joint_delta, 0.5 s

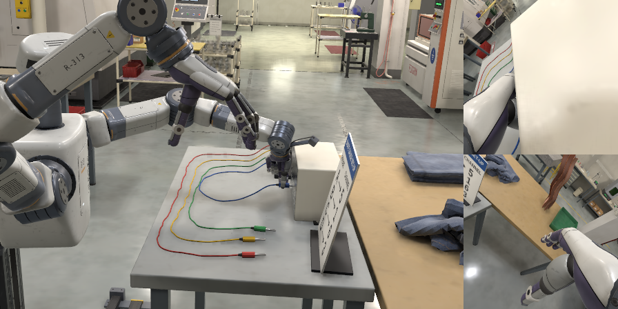R joints 12 124 22 79 121 -90 3, 399 -488 1313, 0 0 -100, 100 0 0, 96, tips 15 -12 123, 21 106 124, 4 106 125, -13 107 122, -28 104 102. L joints 101 28 -120 52 76 -85 110, 713 384 907, 6 0 -100, -10 -99 -1, 8, tips 13 -35 124, 25 -57 125, 8 -59 124, -10 -43 56, -22 -42 51. Torso joints 612. Base. Camera 326 -1346 1562, 12 95 -30, 99 -11 3

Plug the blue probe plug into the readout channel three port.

R498500500499500501499500 L492484505472498511489492t509467485i496516493m497516491r500500500l500500500 B500500500
